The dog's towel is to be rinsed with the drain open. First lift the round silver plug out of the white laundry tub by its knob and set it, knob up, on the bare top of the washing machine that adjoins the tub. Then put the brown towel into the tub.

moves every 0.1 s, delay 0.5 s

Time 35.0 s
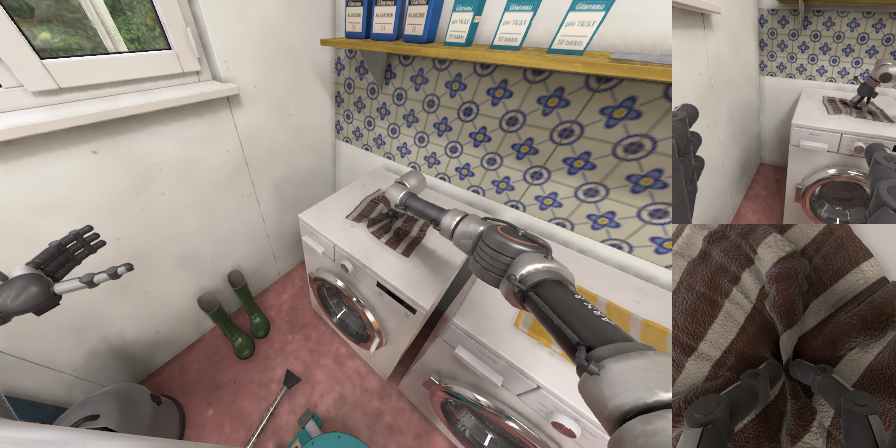C544 R557650421497591542600501505004t500489646i523603629m500511648r477603629e581584315 L380591323554507584584503446126t500576645i523426647m500426647r477426647e396639230

Ri500493505r500494505
Rr500494504
R500500500
R501495499
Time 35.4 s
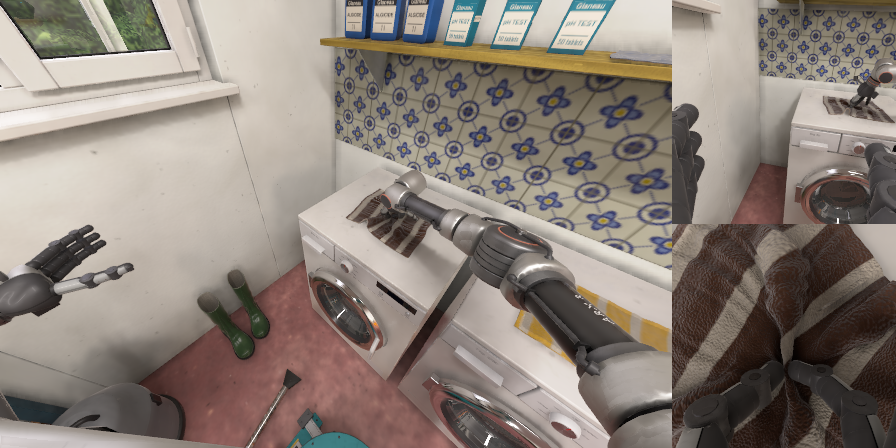C544 R556650421497591542600501506001t500491645i523596635m500510647r477596635e581584315 L380591323554507584584503446126t500576645i523426647m500426647r477426647e396639230

R502487497i500502499r500495503
R502475494r500494503
R502464491r500495503
R503457488499500500500r500495503
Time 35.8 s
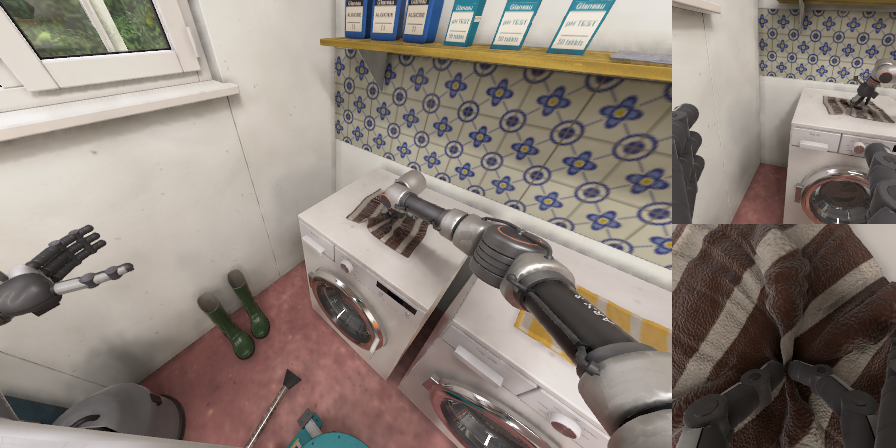C544 R556650421498591542600500506001t500491645i523588641m500510647r477593638e581584315 L380591323554507584584503446126t500576645i523426647m500426647r477426647e396639230

R504454486r500495503e527479497
R506451483r500496502e529477496
R508452480499499500500r500498501e529478494
R510453478r500499500
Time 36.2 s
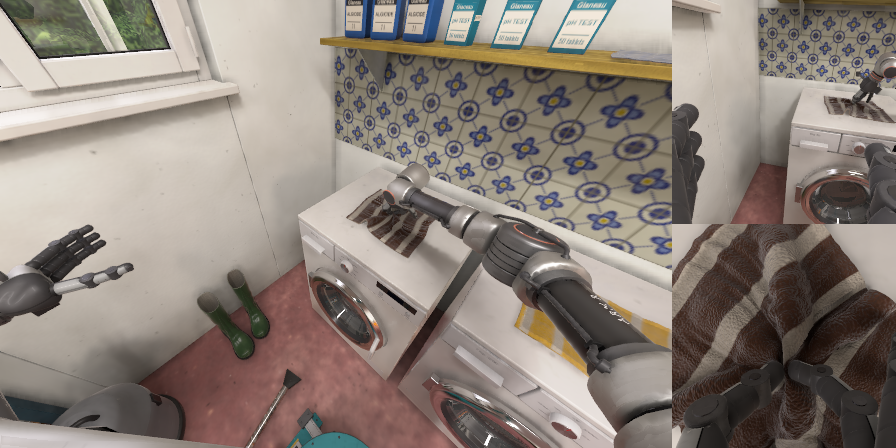C544 R557640418498591542600500505001t500491645i523588641m500510647r477585642e589581314 L380591323554507584584503446126t500576645i523426647m500426647r477426647e396639230

R511455476498500500500r500499500
R513456474
R514458471498499500500r500498501
R516460470r500498501e527480486
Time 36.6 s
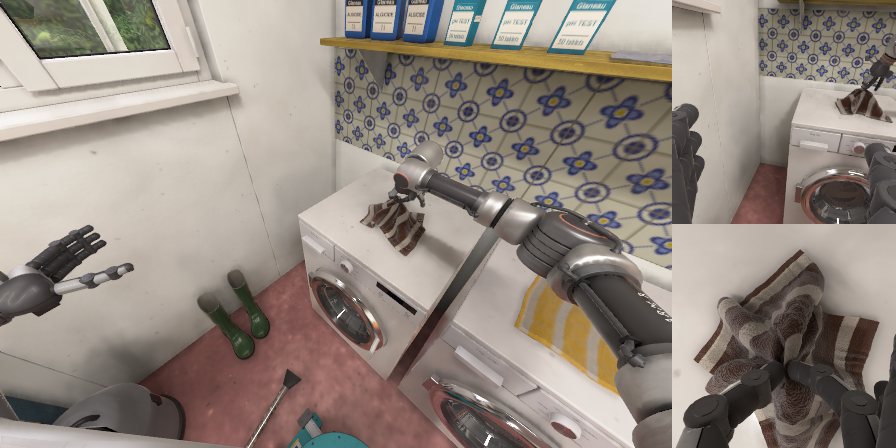C544 R559622412498591541600500505001t500491645i523589640m500510647r477581644e599574312 L380592323554507584584503446126t500576645i523426647m500426647r477426647e396639230

R517463469
R517468470
R515474473
R512481480498500500500
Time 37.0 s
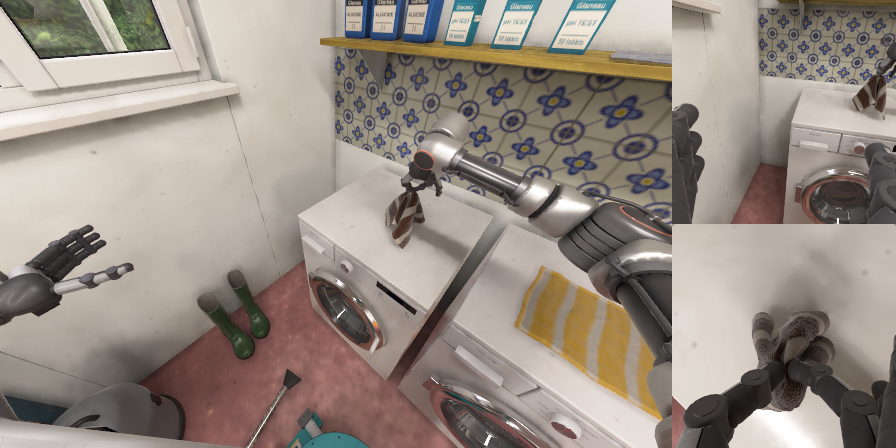C544 R564602401498591541600500506001t500491645i523589640m500510647r477580644e611567308 L380591323554507584584503446126t500576645i523426647m500426647r477426647e396639230

R508488486
R504493493
hold
R500500500
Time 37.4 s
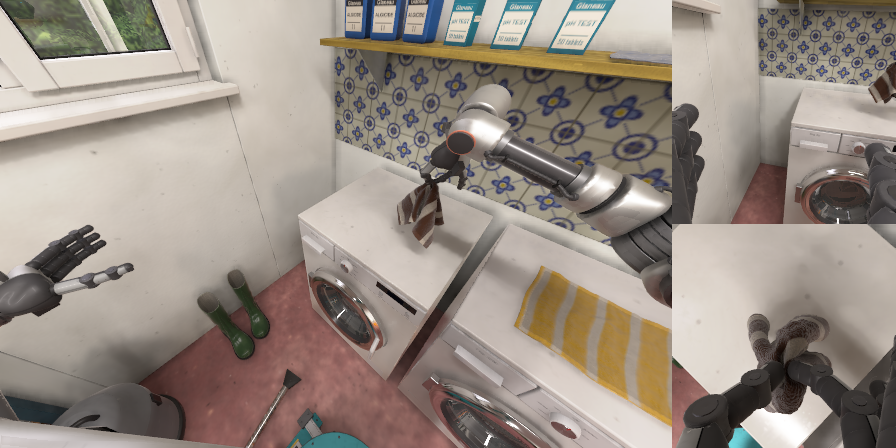C544 R571587387498592540600500506001t500491645i523589640m500510647r477578645e623560301 L380591323554507584584503446126t500576645i523426647m500426647r477426647e396639230

hold
R500500500
hold
B499499500
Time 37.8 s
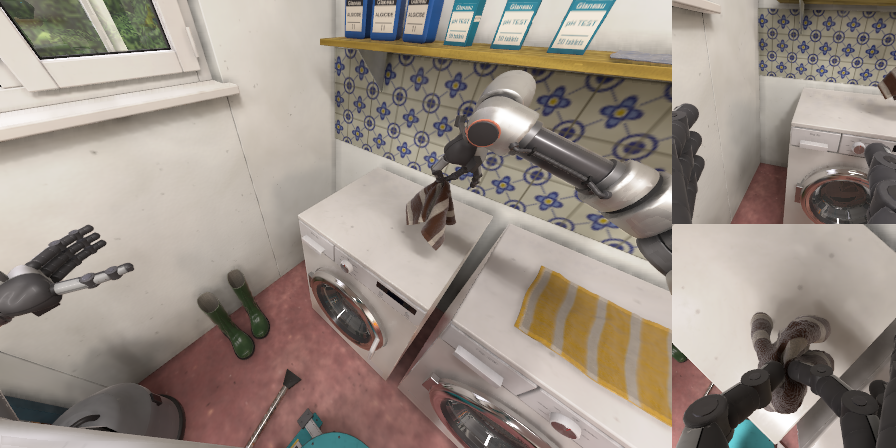C544 R575582382498592539600500506001t500491645i523589640m500510647r477578645e627557297 L380592323554507584584503446126t500576645i523426647m500426647r477426647e396639230

B497495500
B493491500
B489488499
B486483499
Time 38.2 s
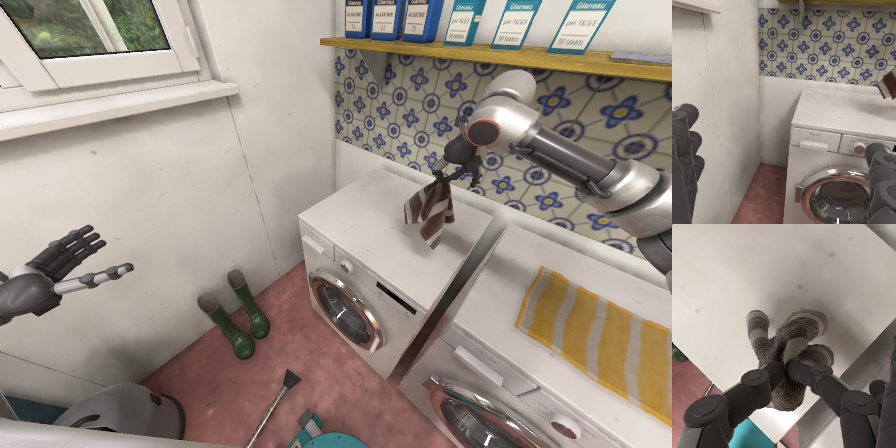C544 R575582382498592539600500506001t500491645i523589640m500510647r477578645e627557297 L380592323554507584584503446126t500576645i523426647m500426647r477426647e396639230

B483479499
B480475499
B477472499
B473468499
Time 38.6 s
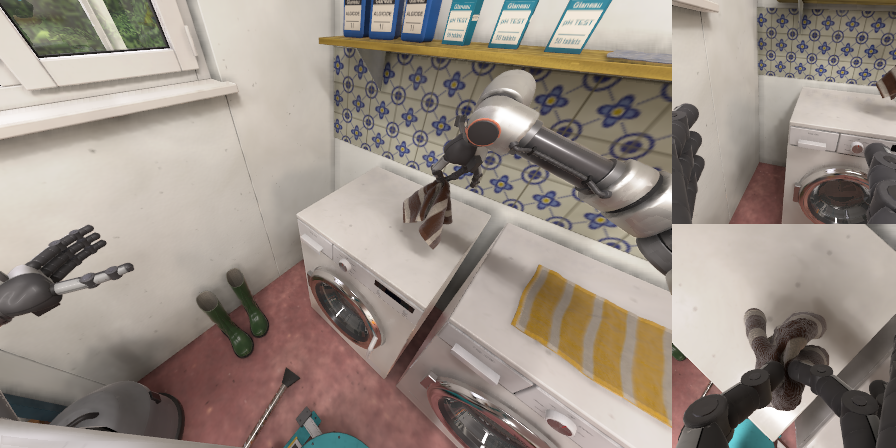C544 R575583382498592538600500506001t500491645i523589640m500510647r477578645e627557297 L380592323554507584584502446126t500576645i523426647m500426647r477426647e395639230

B471465498
B469462498
B467459498
B464456498
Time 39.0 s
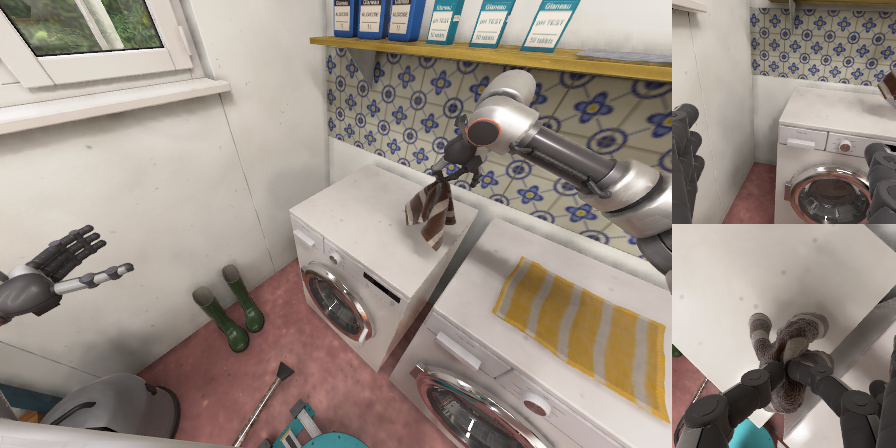C544 R575582382498592538600500506001t500491645i523589640m500510647r477578645e626557298 L380592323554507584584502446126t500576645i523426647m500426647r477426647e395639231

B462453498
B461451498
B459449498
B458447498
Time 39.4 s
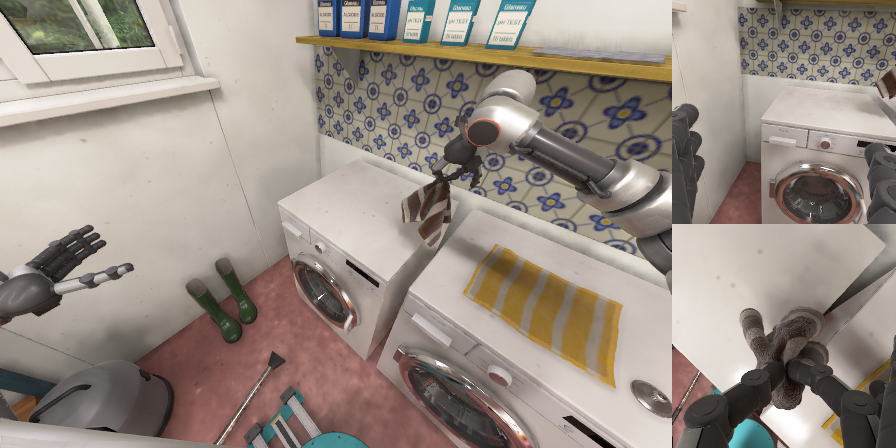C544 R575582382498592539600500506001t500491645i523589640m500510647r477578645e625557299 L380592323554507584584503446126t500576645i523426647m500426647r477426647e394639232

B457446497
B456445497
B455443498
B454442498
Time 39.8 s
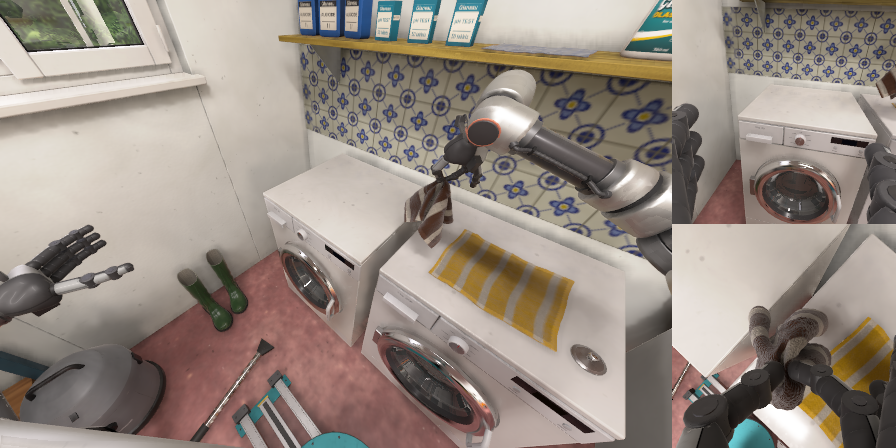C544 R575582382498592539600500506001t500491645i523589640m500510647r477578645e625557300 L380592323554507584584503446126t500576645i523426647m500426647r477426647e393639232

B455442497
B455443497
B455443498
B456443498
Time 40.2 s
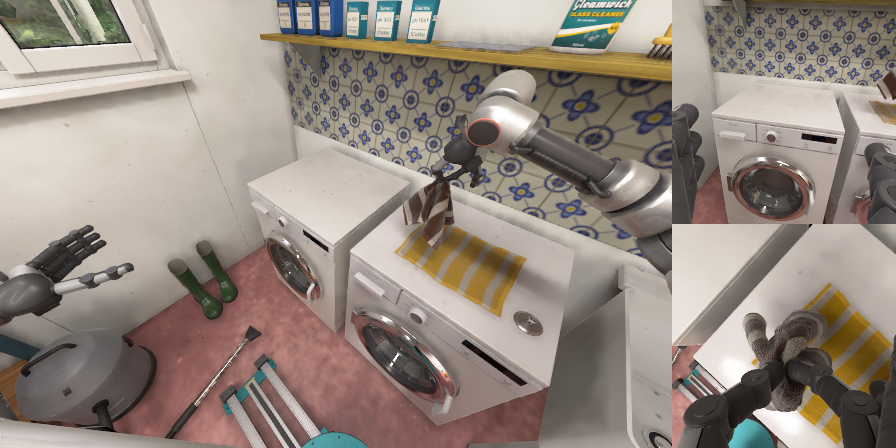C544 R575582382498592539600500506001t500491645i523589640m500510647r477578645e624557300 L380592323554507584584503446126t500576645i523426647m500426647r477426647e393639232

B457444497
B458445497
B459447498
B460448498
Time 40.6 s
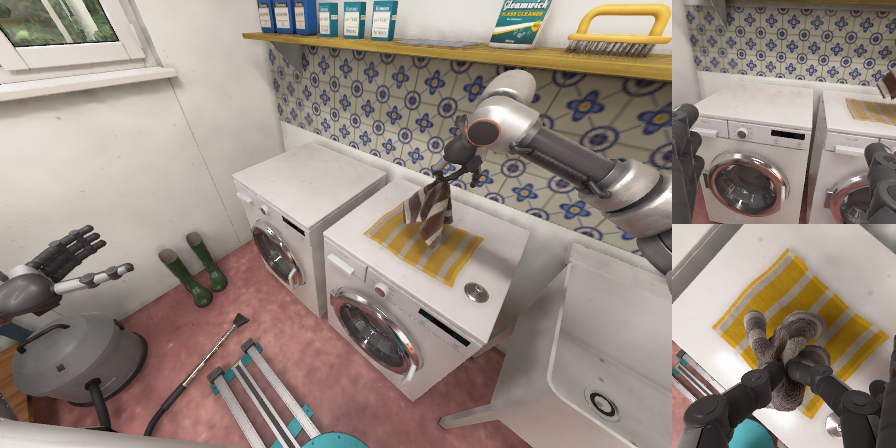C544 R574583382498592539600500506001t500491645i523589640m500510647r477578645e624557300 L380591323554507584584503446126t500576645i523426647m500426647r477426647e393639232

B462450498
B464453498
B466456498
B469458498
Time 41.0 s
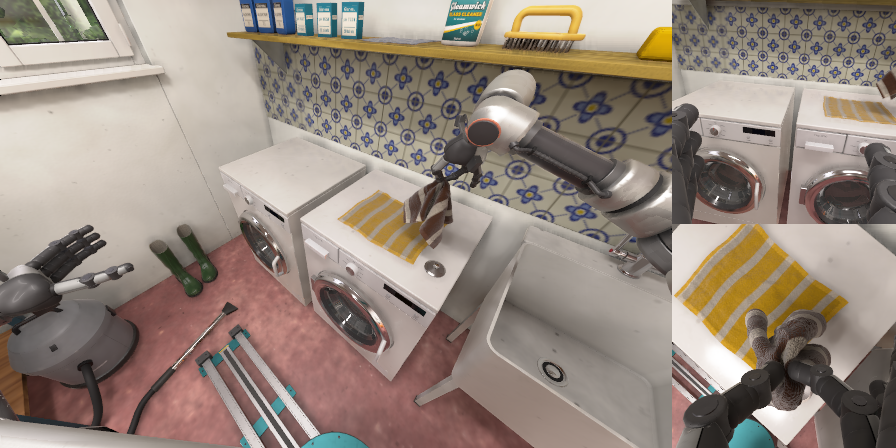C544 R574582382498592539600500506001t500491645i523589640m500510647r477578645e624557300 L380591323554507584584503446126t500576645i523426647m500426647r477426647e393639232

B471461498
B473464498
B476467499
B479472499
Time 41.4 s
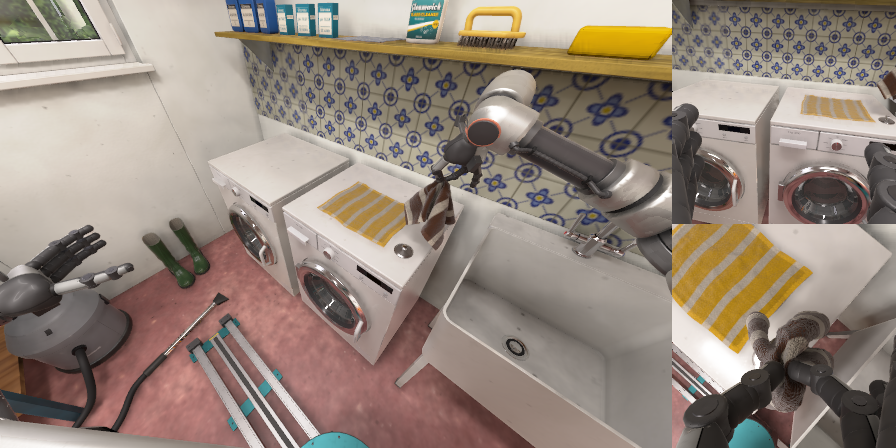C544 R574582382498592539600500506001t500491645i523589640m500510647r477578645e625557300 L380591323554507584584503446126t500576645i523426647m500426647r477426647e393639232

B482476499
B485479499
B487483499
B490487499
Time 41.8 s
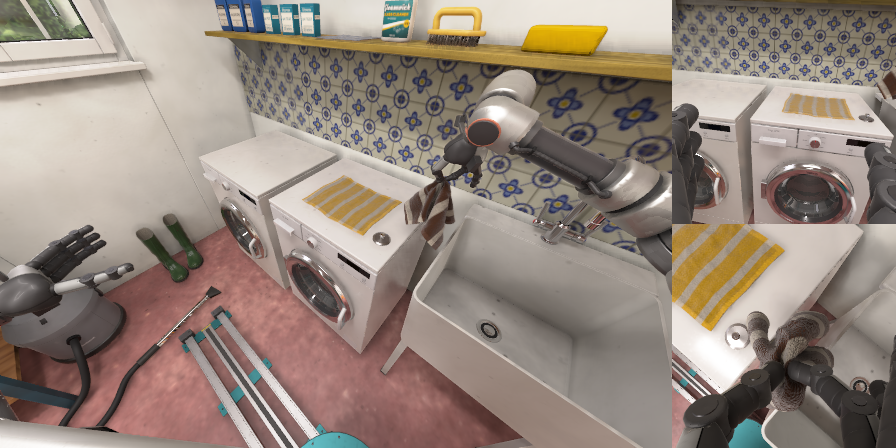C544 R574582382498592539600500506001t500491645i523589640m500510647r477578645e625557299 L380591323554507584584503446126t500576645i523426647m500426647r477426647e394639231

B494491500
B497496500
hold
hold
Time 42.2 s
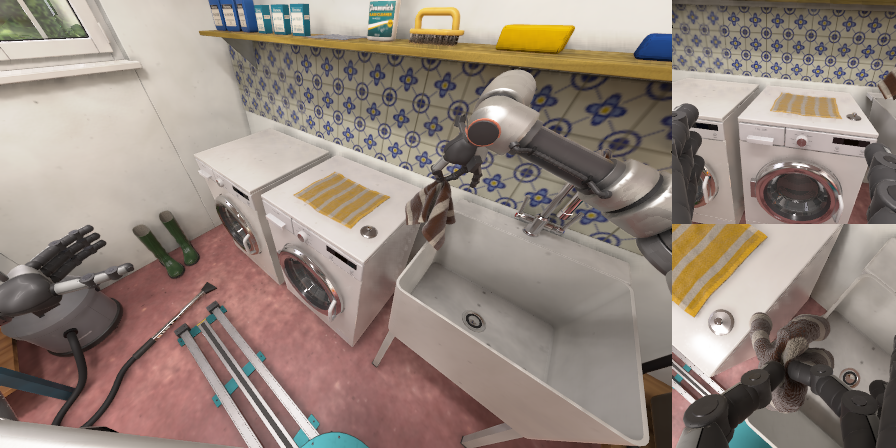C544 R574582382498592539600500506001t500491645i523589640m500510647r477578645e627557297 L380591323554507584584503446126t500576645i523426647m500426647r477426647e396639230

hold
hold
hold
R507502493
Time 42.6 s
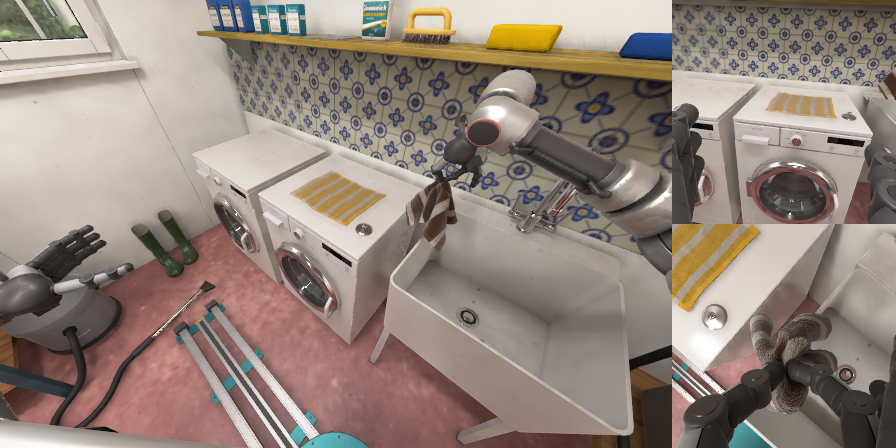C544 R574582382498592539600500506001t500491645i523589640m500510647r477578645e627557297 L380591323554507584584503446126t500576645i523426647m500426647r477426647e396639230

R514504486
R523507478
R530510471
R533516468
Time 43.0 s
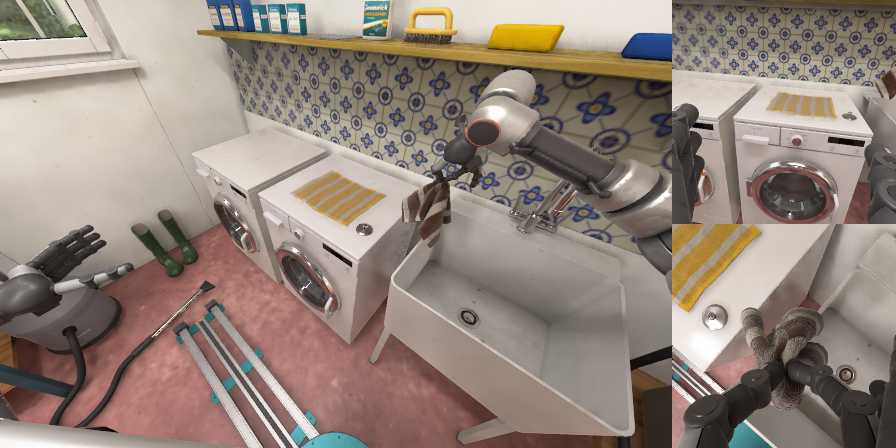C544 R574582382498592539600500506001t500491645i523589640m500510647r477578645e627557297 L380592323554507584584503446126t500576645i523426647m500426647r477426647e396639230

R533522469499500500500
R531528472
R528534475499499500500
R524540480498499500500e517506467
